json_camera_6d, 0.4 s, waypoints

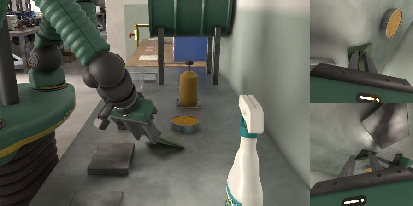R -23 89 826, 29 61 74, -88 -13 45, 41. L -3 100 981, 67 69 29, 73 -68 -5, 18. Base. Camera 431, -1 -95 -31
{"right": {"position": [-0.023, 0.089, 0.826], "rotation": [-0.371, 0.784, -0.497, -0.883, -0.133, 0.450], "gripper": 0.041}, "left": {"position": [-0.003, 0.100, 0.981], "rotation": [-0.161, -0.247, 0.955, 0.727, -0.684, -0.054], "gripper": 0.018}, "base": [0.000, 0.000, 0.000]}

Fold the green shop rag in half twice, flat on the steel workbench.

{"right": {"position": [-0.023, 0.089, 0.825], "rotation": [-0.372, 0.784, -0.496, -0.882, -0.134, 0.451], "gripper": 0.041}, "left": {"position": [-0.034, 0.099, 0.967], "rotation": [-0.163, -0.247, 0.955, 0.758, -0.651, -0.040], "gripper": 0.022}, "base": [0.000, 0.000, 0.000]}
